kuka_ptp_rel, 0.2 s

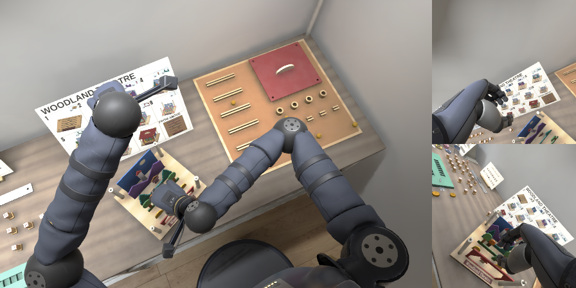R joints 73 15 -84 119 36 -91 77, 438 70 192, 7 2 -100, 92 38 7, 15, tips 15 33 124, 24 63 125, 7 63 124, -10 40 66, -22 39 59. L joints 98 13 -62 79 58 -103 56, 610 25 446, 0 0 -100, -100 0 0, 30, tips 15 -24 124, 21 -69 126, 4 -69 125, -12 -70 122, -27 -72 109. Torso joints 786. Base. Camera 249 27 1083, 28 -19 -94, -56 -83 0

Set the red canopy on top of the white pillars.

R: PTP_REL {A1 -0.29, A2 7.77, A3 0.32, A4 3.03, A5 0.19, A6 2.58, A7 -1.04}
R: GRIP(18.8)
R: SET_thumb({thumb_x 0.0, thumb_y -2.1, thumb_z 1.0})
R: SET_index({index_x 0.0, index_y 0.2, index_z 0.9})
R: SET_middle({middle_x 0.0, middle_y 0.1, middle_z 1.0})
L: PTP_REL {A1 0.10, A2 0.01, A3 0.06, A4 -0.09, A5 0.06, A6 -0.04, A7 -0.08}
L: GRIP(29.2)
SET_torso({t1 -1.0})
